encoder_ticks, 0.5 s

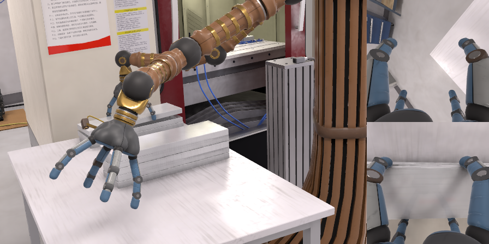R joints -15 44 11 52 -7 -95 10, 833 -108 77, 0 0 -100, 100 -6 0, 195, tips 0 -118 173, 113 -7 174, -6 107 178, -106 9 178. L joints 26 65 76 66 -39 -64 26, 587 997 225, 35 45 -82, 53 -82 -22, 195, tips 0 110 179, 110 0 179, 0 -110 179, -110 0 179. Torso joints 479. Camera 121 2116 747, 19 -94 -29, -98 -18 -7
1881,2553,2168,2639,1965,965,2162,195,0,-118,173,113,-7,174,-6,107,178,-106,9,178,2343,2783,2912,2796,1606,1324,2344,195,0,110,179,110,0,179,0,-110,179,-110,0,179,479

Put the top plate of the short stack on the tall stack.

1878,2557,2166,2686,1964,911,2161,191,0,-100,178,88,0,181,0,79,184,-77,0,185,2343,2782,2912,2796,1608,1324,2342,195,0,110,179,110,0,179,0,-110,179,-110,0,179,480
